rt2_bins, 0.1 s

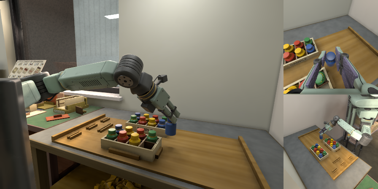R 346 -550 144, 18 -74 -65, -97 -24 0, 27. Base. Camera -75 -218 310, 88 -44 -17, -45 -89 2

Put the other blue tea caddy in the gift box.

0 127 144 136 128 128 133 255 128 128 128
